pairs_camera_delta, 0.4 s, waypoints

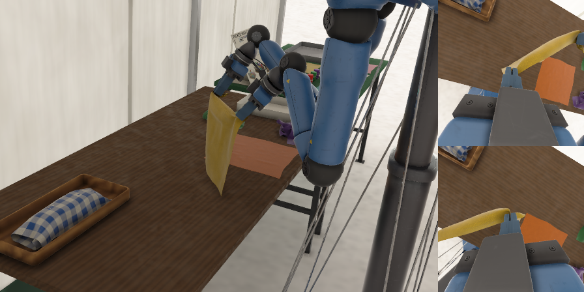R 0 -188 1767, -57 76 31, -21 -51 84, 2. L 69 -95 1571, -61 57 55, 31 -46 83, 2. Base. Camera 1632, 7 -92 -40

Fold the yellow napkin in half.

R: position x=-1 y=+0 z=+1 rotation rx=-0.1 ry=+0.4 rz=+0.0 | L: position x=-1 y=+0 z=+0 rotation rx=-0.3 ry=+0.3 rz=-0.1 grip=+1 | base forward=+0 left=+0 turn_left=+0.0
